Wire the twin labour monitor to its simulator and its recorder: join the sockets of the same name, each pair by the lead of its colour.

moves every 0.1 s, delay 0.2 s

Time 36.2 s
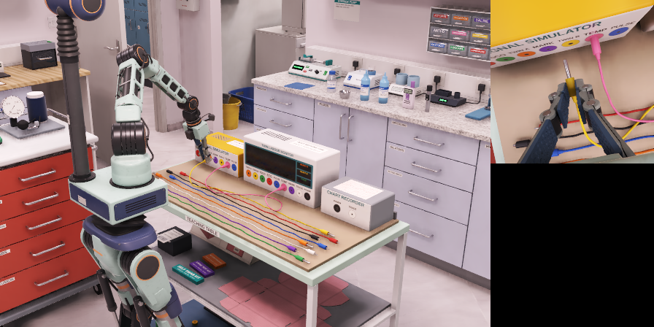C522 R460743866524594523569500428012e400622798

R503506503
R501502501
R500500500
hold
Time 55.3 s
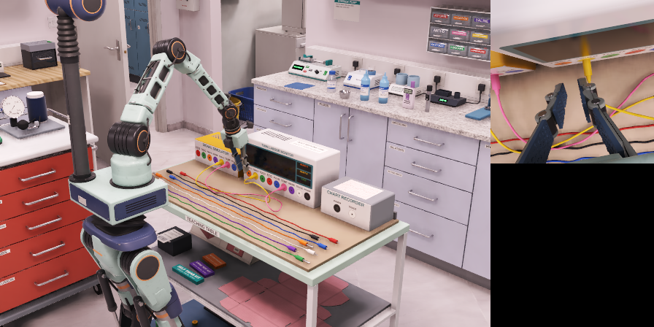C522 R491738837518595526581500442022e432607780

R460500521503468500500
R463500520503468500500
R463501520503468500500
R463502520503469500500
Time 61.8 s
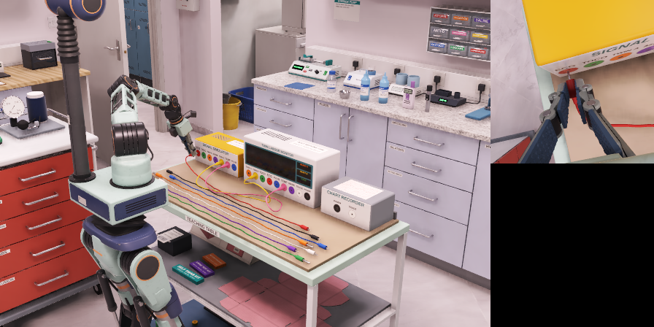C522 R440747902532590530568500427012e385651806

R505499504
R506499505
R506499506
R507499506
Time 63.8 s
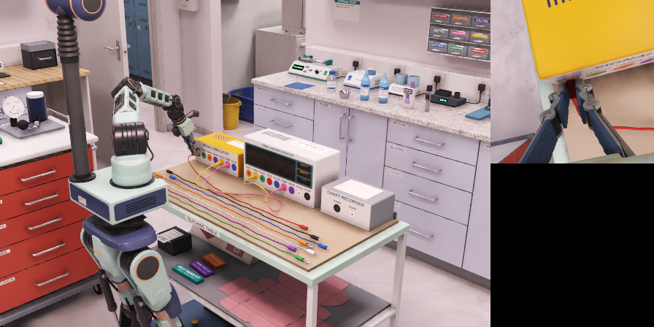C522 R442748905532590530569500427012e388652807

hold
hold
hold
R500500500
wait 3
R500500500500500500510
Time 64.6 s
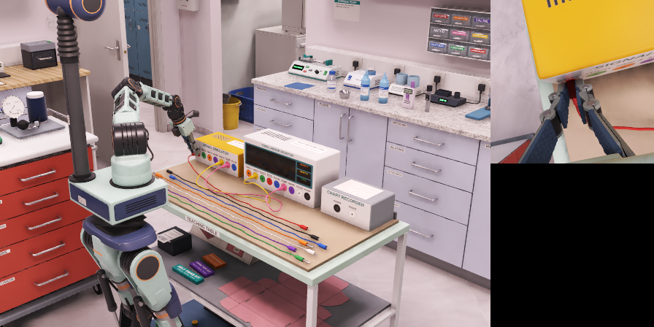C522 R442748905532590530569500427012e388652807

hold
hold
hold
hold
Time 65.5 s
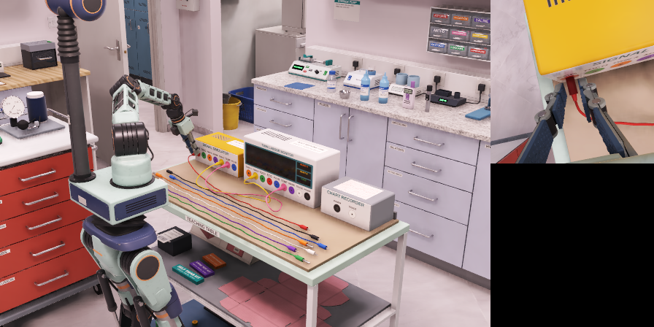C522 R440743902532590530569500427023e384644805

R532492444499508501500
R538499444498513501500e503477490
R540501444498516501500
R541501445499517501500
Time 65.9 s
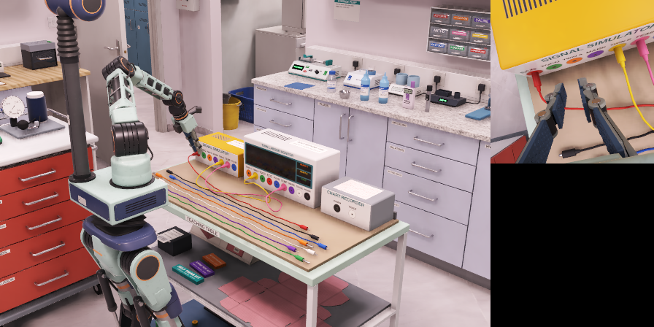C522 R451737879533590528563501422023e384627798

R541501446499518501500
R540502446498520501500
R541501445498521501500e510499501
R541501444499521501500e511500502
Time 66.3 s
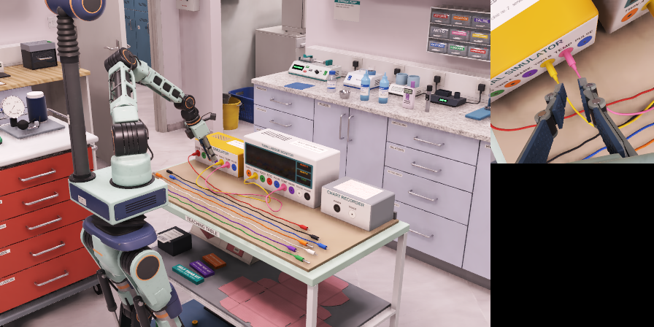C522 R468737855537591518542501409023e389621795

R540501445499522501500e514500502
R540501445499522501500e519502504
R540501446499522502500e521504505
R540501445499522502500e525505505
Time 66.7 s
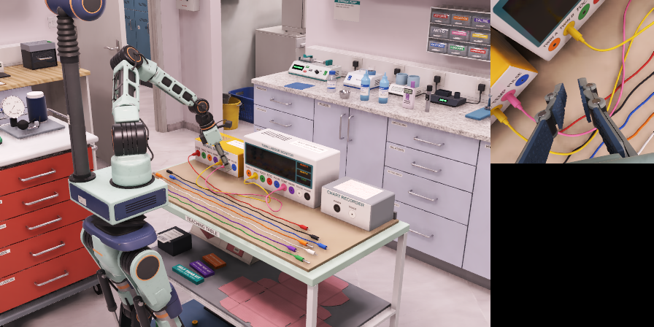C522 R485738831539592505510500401023e396620796

R539501446499522501500
R540500446500522501500
R539501446500521501500
R540501445500520501500
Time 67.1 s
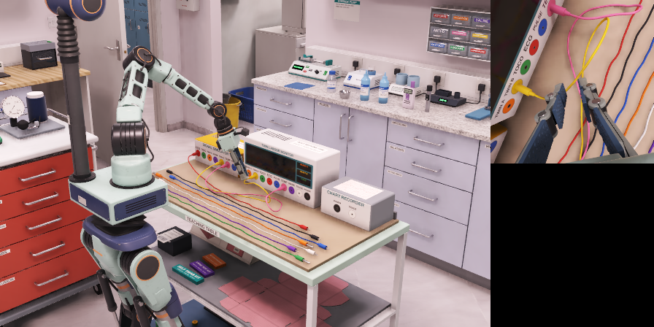C522 R502738807536593492477500403023e408622798

R539501446500520501500e539512500
R540500446500519501500e541513498
R540500446500518501500e543512495
R540500446501516501500e545511490
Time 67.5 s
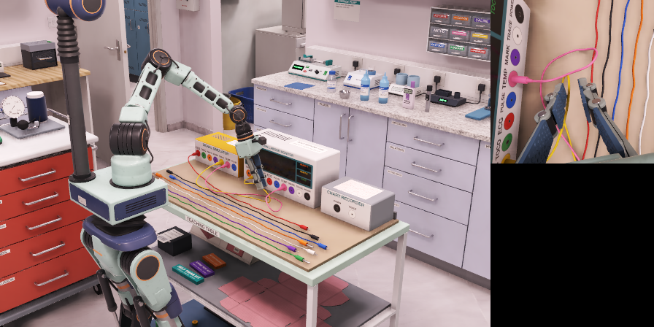C522 R519738783530594482449500414023e426626797

R541501445501514500500
R540504447500510500500
R538508447500506500500
R532515455
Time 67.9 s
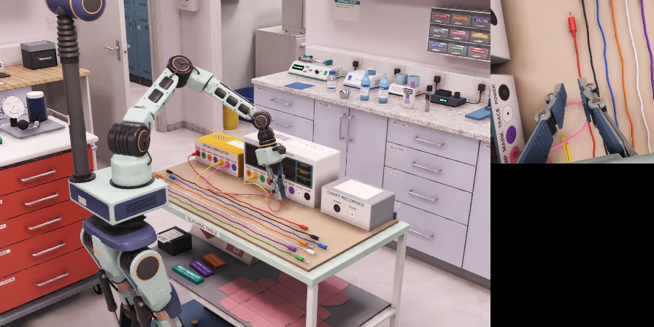C522 R536739760524594477431500428023e446631791

R525523465
R516524478e522518491
R509520489e512515497
R504513496e505508499
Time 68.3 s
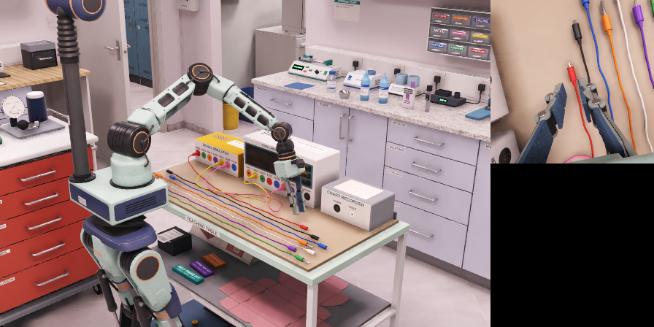C522 R549747742522595476428499431023e461637783

R501506499500500499500e501502500
Re498499501
hold
hold
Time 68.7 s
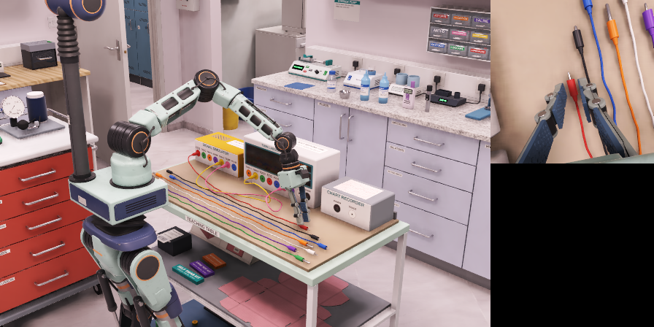C522 R550751740523594476428500431023e463640783

R500503501
R500510501499500499500
R501513501
R500513500
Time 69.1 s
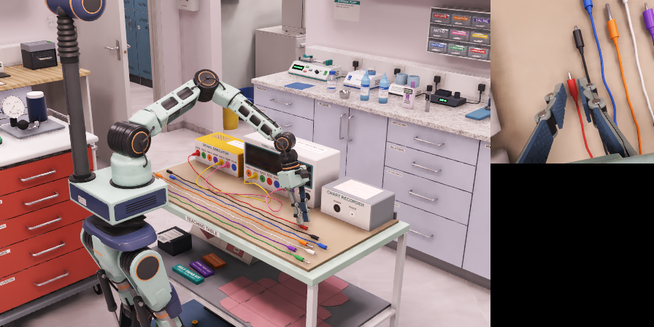C522 R550752740523594476428500430023e463641783

R500508500
hold
R500501500500500500477
R500501500
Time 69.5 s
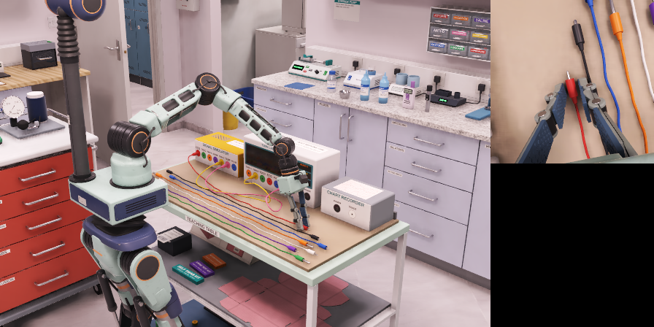C522 R550756740524594475428500430023e464643783

hold
hold
hold
hold
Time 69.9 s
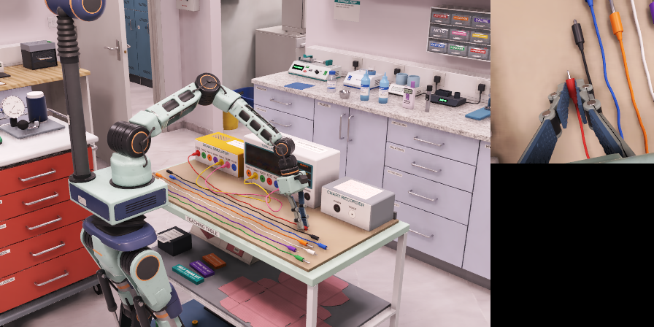C522 R550757740524594475428500431013e464643783

hold
hold
R500489500
R499477502500499500500
R494462512500493500500
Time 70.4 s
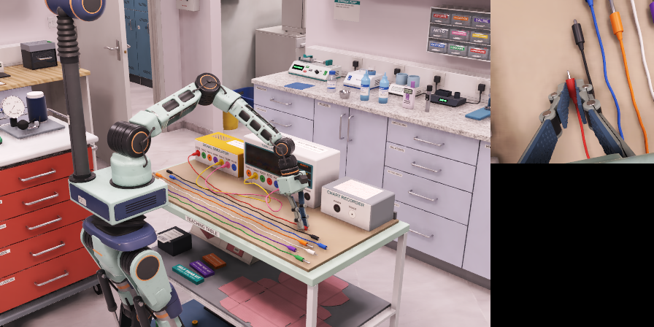C522 R550756740524594475428500431013e463642783

R487456523500484500500
R479465535500476500500
R474481543500470500500
R474493545500468500500e476466492
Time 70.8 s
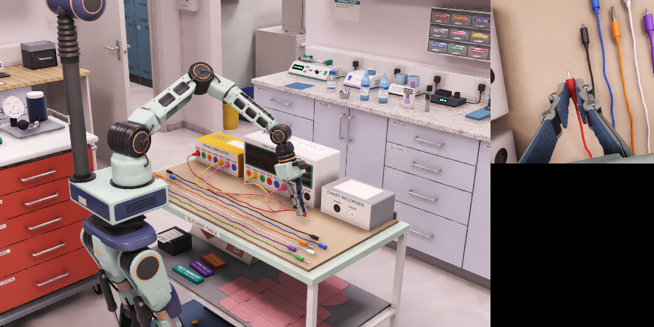C522 R547740747528594480441500420013e453625783

R476498544500468500500e484470487
R476500543500467500500
R477499541500467500500
R476499542500467500500
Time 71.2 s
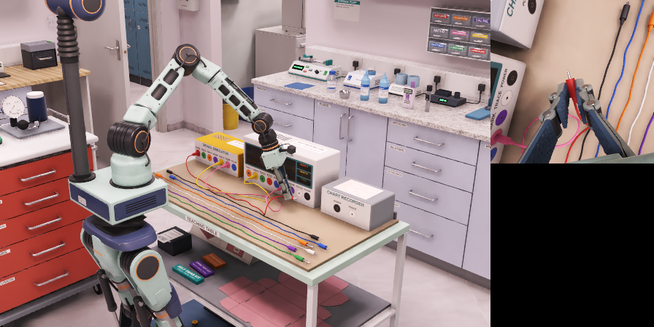C522 R536737766535594494484500401013e445611777

R476499543500467500500
R475500544501467500500
R473500547501467501500
R473503553500470501500
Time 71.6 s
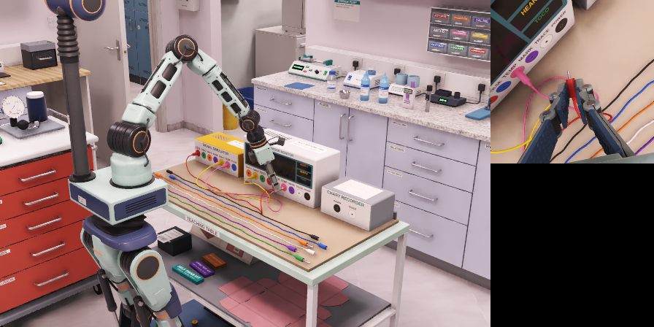C522 R526737785534593511533499406013e446603767

R475507556500475500500
R484516549500486500500
R496520536
R503520522
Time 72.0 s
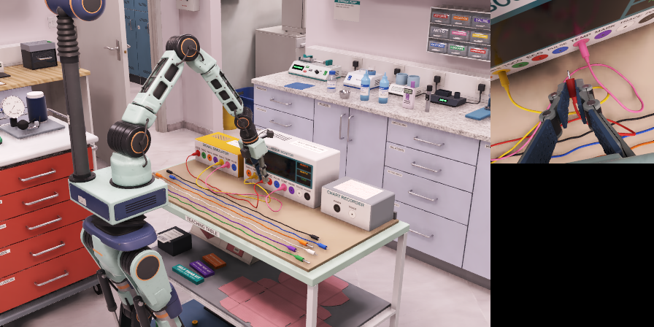C522 R515739808526594523568499426013e447606770

R506515511501500500500
R505507503
hold
R500500500
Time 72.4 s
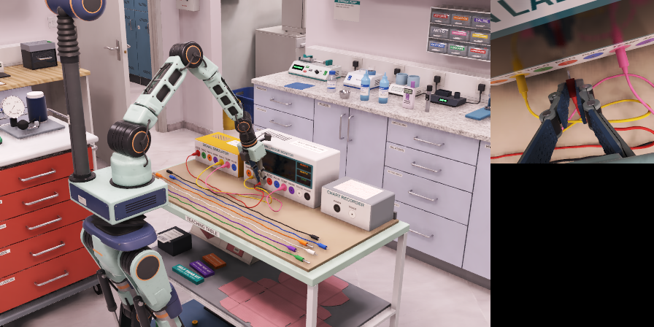C522 R516747816525594524569500427013e450612774

hold
hold
R502500501
R503500502499500501500e495504507
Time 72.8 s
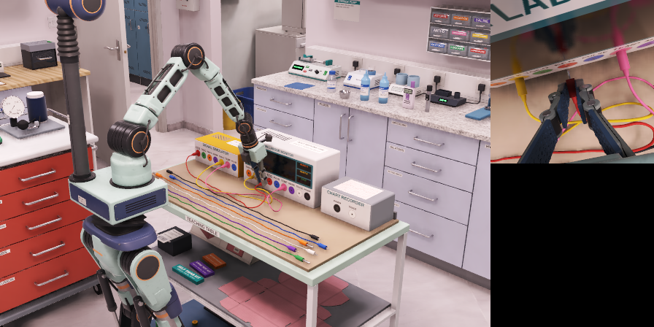C522 R516747816526594524569500427013e450612774

R503500503e495505508
R503500504
R504500504
R504500504
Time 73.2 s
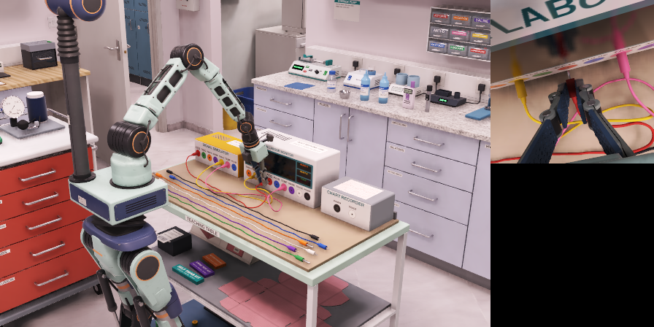C522 R517747817525594523569500427013e449613777

R505500505
R505499506
R505498505
R505498506
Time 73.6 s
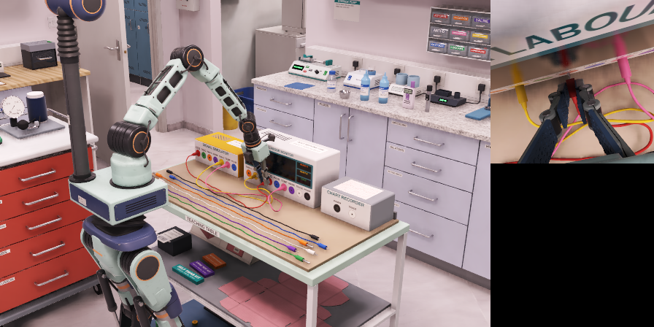C522 R519747818524594522568500427013e449615778

R506498507
R507498508
R509498509
R510498510
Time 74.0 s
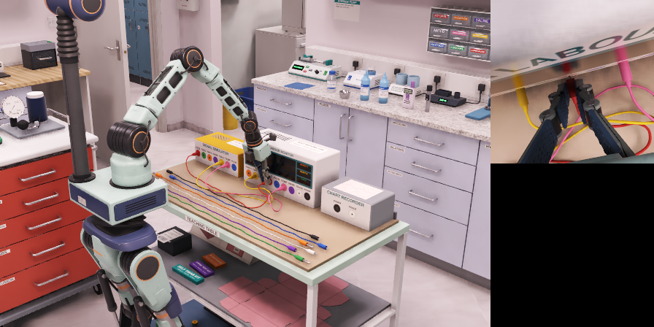C522 R520747819523595522568500427013e449616779

R509498510
R510497511
R501501501500500500500
hold
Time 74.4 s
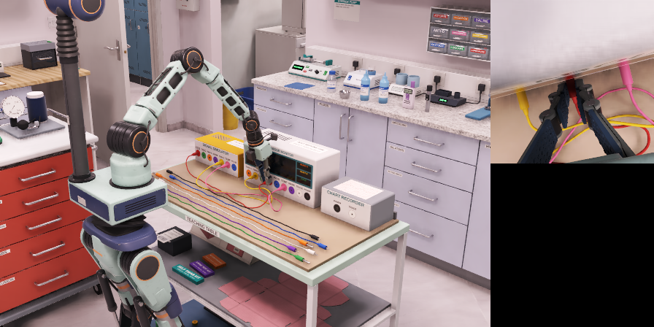C522 R520747820523595521569500427013e449618780

hold
hold
hold
hold
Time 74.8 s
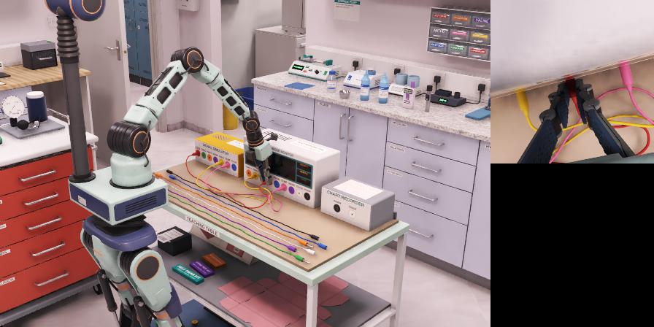C522 R520747820523595521569500427013e449617780

R500501500
R499501499
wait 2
R499501499500500501510
R499501499500500501509
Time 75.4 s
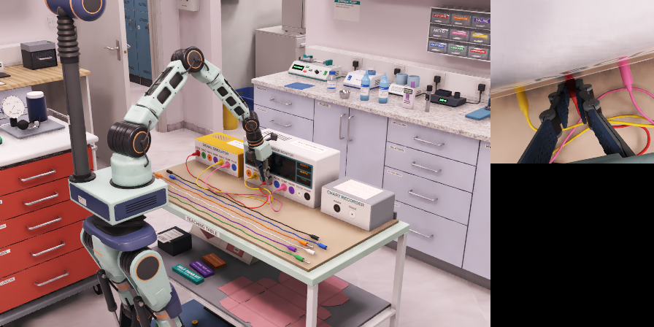C522 R520747820523595522569500427013e449616779

hold
hold
R498495498
R495487495
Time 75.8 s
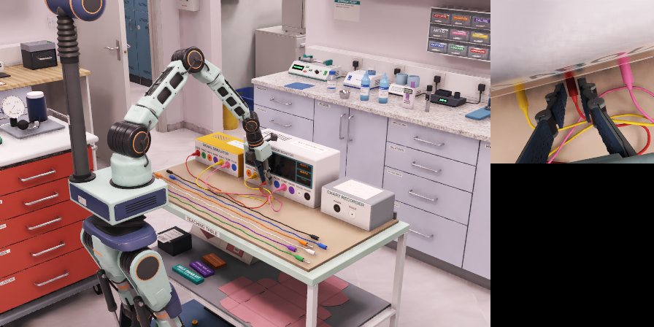C522 R520748819522595522569500427022e449617779

R496480483500502499500
R502478465500506500500
R512482451500513500500
R520490444500521500500
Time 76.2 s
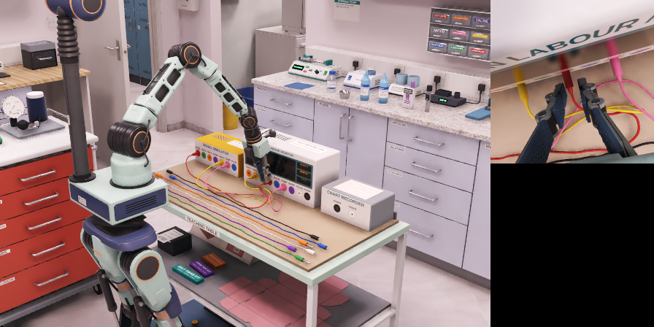C522 R519740812524595521566500425022e446609774

R524497444500527500500
R525501445500530501500e501506506
R524502448499531500500e500511513
R523502451499531500500e501513514
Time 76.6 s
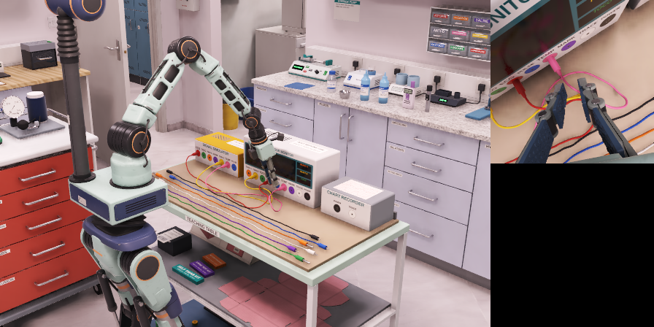C522 R529738787530595512534501406022e447607771

R523501452499531500500e504516515
R522501452499531500500e506520516
R522502453499531499500e509523515
R523502451499531499500e513527513
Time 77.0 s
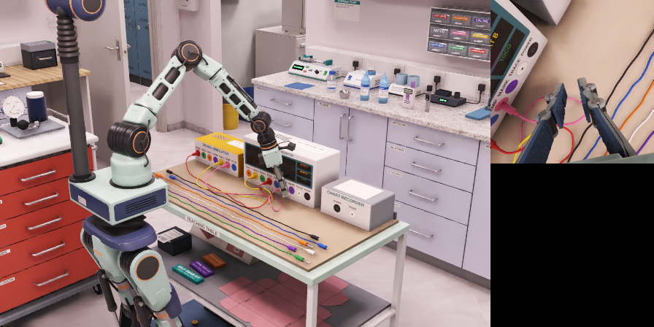C522 R538738766532595496488500401022e449614776

R524502449500530499500e518528508
R525502446500530500500
R525506444499528500500
R525511446499522499500
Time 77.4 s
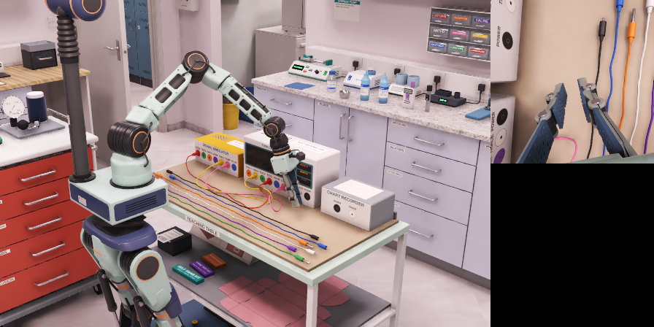C522 R548739744527594482445500417022e458626779

R521517453499515499500
R515523466
R509524479
R505519489
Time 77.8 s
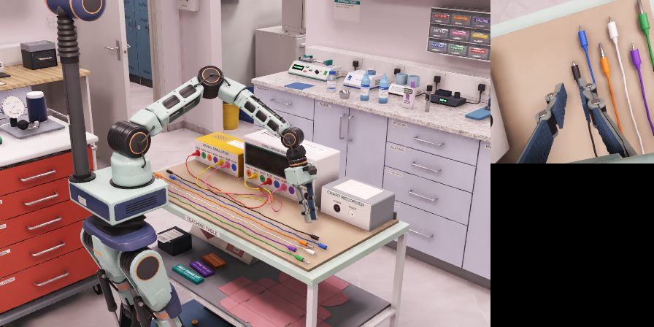C522 R557746724522594475427499432022e471637773

R502512495
hold
hold
hold
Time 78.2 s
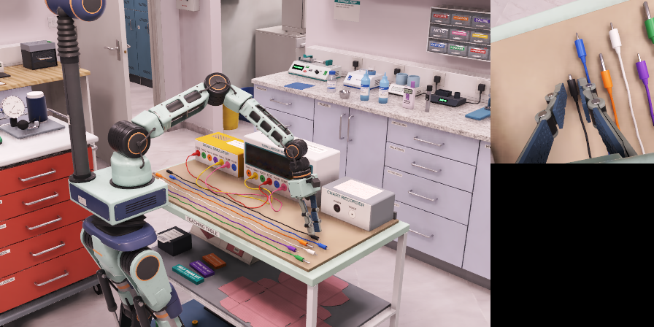C522 R558752721523594475427500431022e474640771

hold
R500505501
R500511501500501499500e502510503
R500513500
R500511500
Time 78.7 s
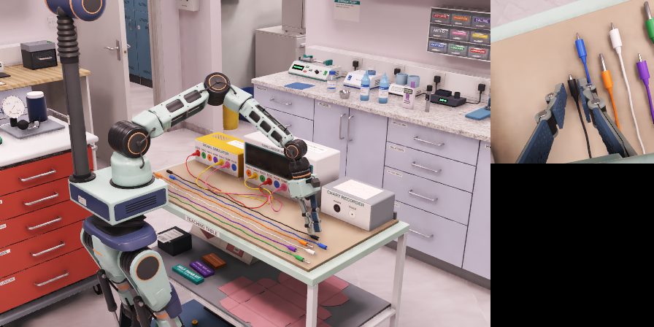C522 R558753721523594475427500432022e474642771

R500506500
hold
hold
R500502500500500500478
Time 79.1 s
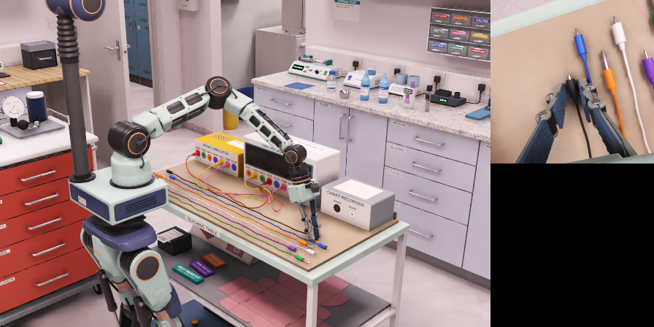C522 R558756721524594475427500432022e474643772

hold
hold
R501501501
hold
hold
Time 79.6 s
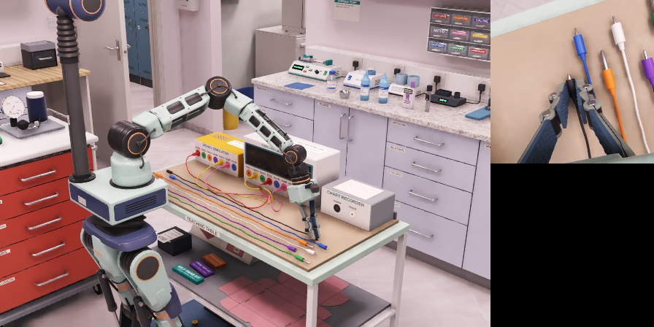C522 R558757721524594475427500432013e474644772

hold
hold
R500490500
R500479500500497500500
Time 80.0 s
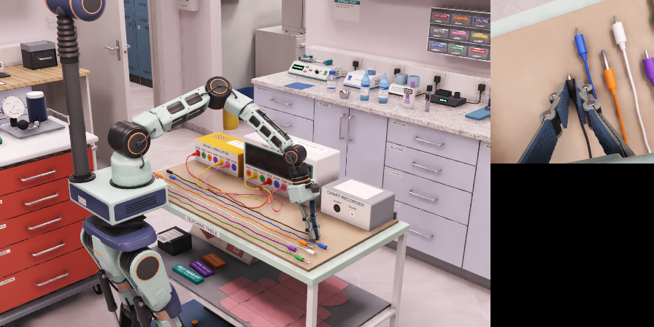C522 R558757721524594475427500432012e474644772

R501470502500486500500
R502469504500475500500
R505472509500469500500
R507477513500467500500
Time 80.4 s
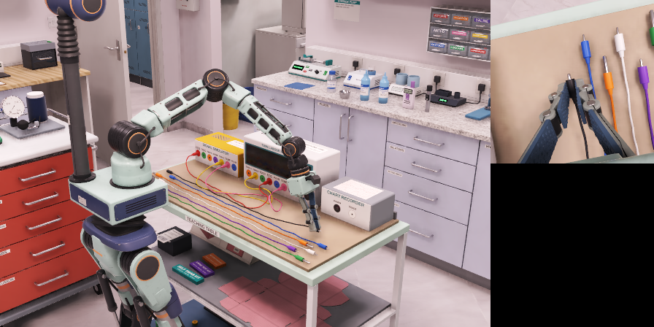C522 R559746722528594480441500419012e472631768

R509484517500466500500
R510489519500466500500e503481471
R510493521501467500500e505488473
R510496522501467500500
